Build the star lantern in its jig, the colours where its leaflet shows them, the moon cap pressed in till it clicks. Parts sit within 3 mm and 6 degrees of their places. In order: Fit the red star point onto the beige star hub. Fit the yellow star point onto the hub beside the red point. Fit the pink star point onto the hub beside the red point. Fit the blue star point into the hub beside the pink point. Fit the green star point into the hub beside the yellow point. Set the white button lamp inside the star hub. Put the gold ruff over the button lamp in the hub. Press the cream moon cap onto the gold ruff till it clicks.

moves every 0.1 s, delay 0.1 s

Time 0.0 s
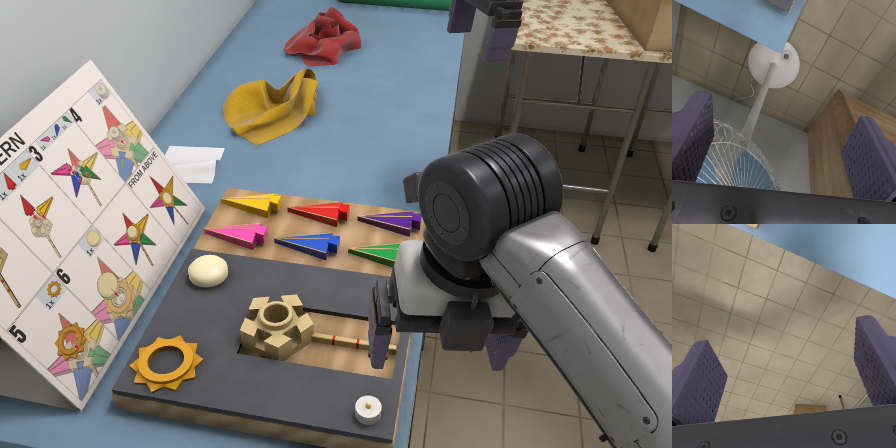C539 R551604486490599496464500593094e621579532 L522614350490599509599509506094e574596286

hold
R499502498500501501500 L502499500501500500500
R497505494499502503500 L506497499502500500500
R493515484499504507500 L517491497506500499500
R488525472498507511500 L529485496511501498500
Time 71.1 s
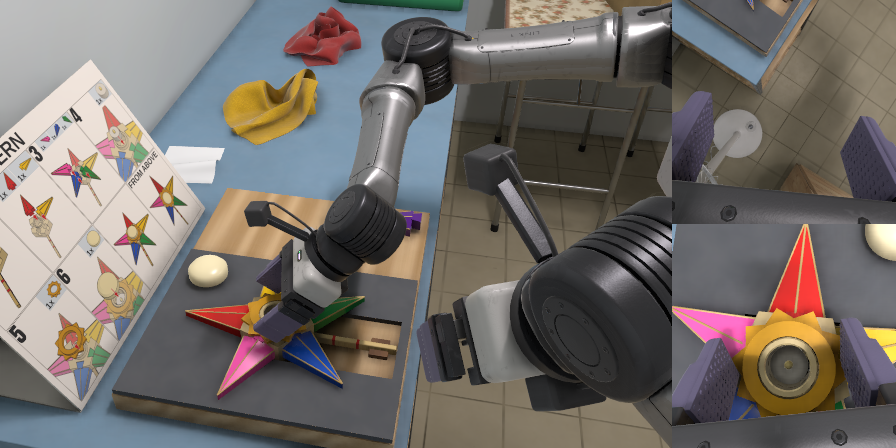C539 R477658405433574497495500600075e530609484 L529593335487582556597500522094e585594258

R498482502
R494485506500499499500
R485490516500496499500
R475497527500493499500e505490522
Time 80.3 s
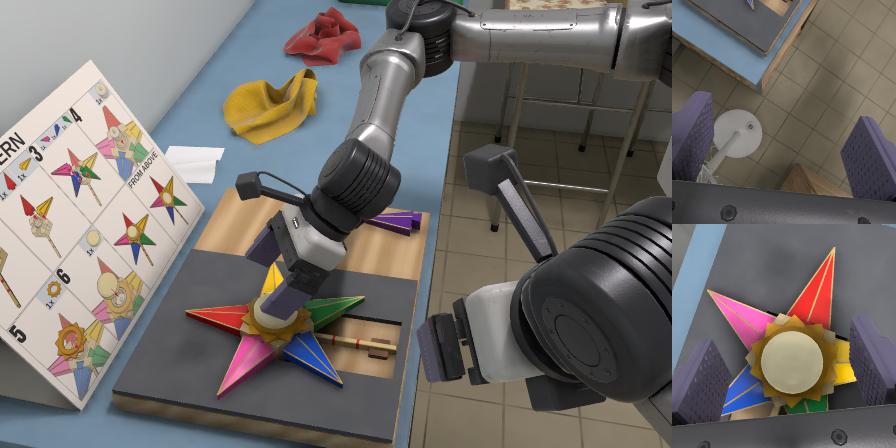C539 R478645404437575481471500596092e531601490 L529593335487582556597500522094e585594257

R517465505e503477510 Le500500499
R512471503e502482506
R506481502e502488505
R502490500
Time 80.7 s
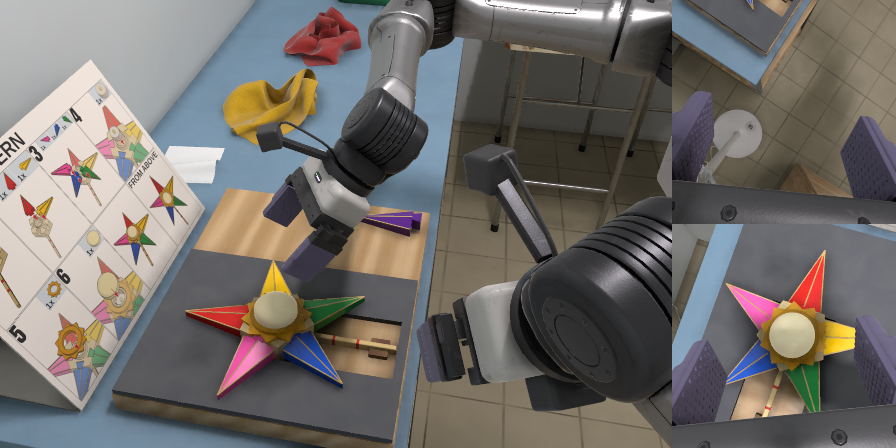C539 R485630406437575481471500596094e532591495 L529593335487582556597500522094e585594257

hold
hold
hold
R500500500
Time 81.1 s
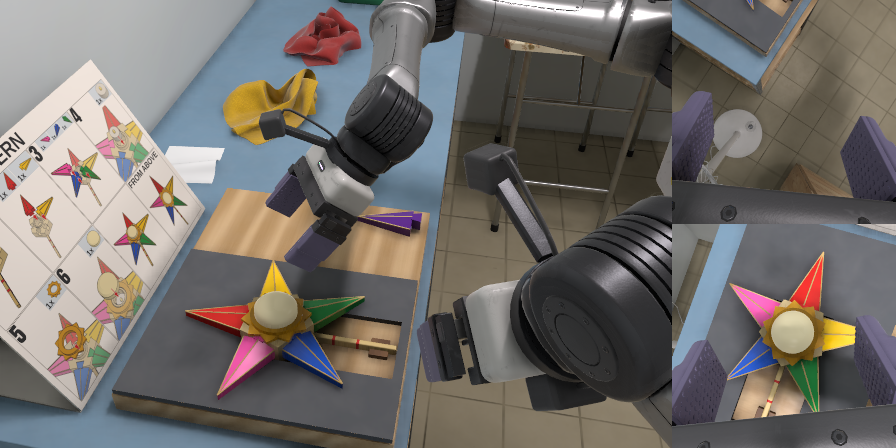C539 R485628406437575481471500596094e532590495 L529593335487582556597500522094e585595258

hold
hold
hold
hold
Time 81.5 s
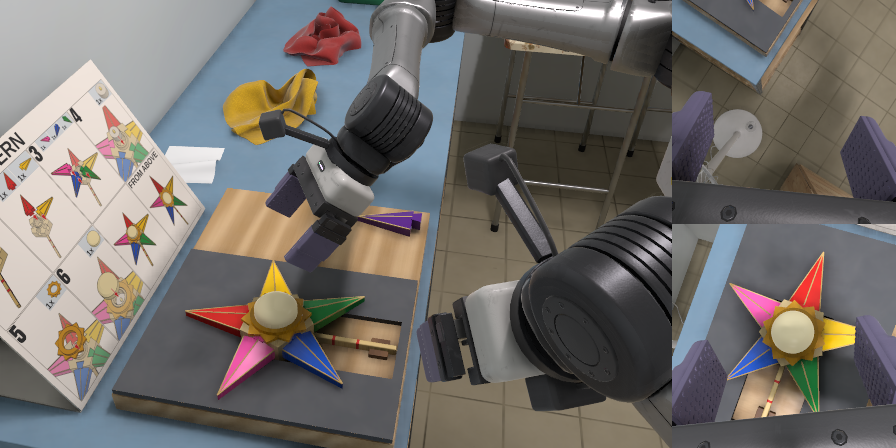C539 R485628406437575481471500596094e532590495 L529593335487582556597500522094e585595258

hold
hold
hold
hold
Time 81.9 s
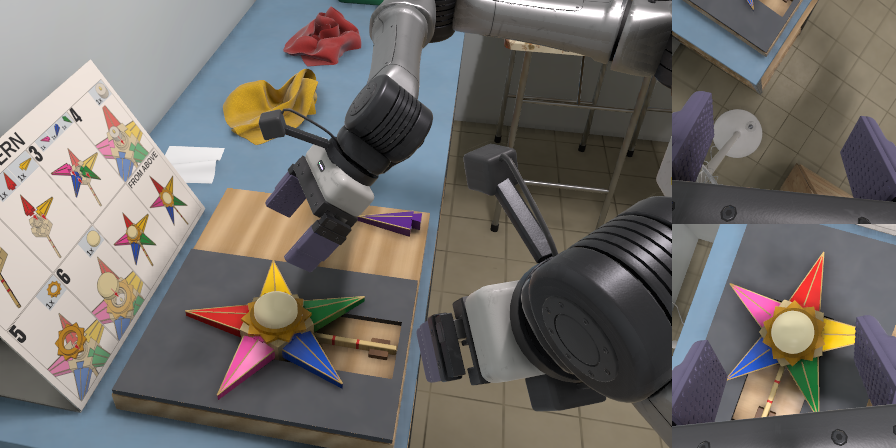C539 R485628406437575481471500596094e532590495 L529593335487582556597500522094e585595258

done
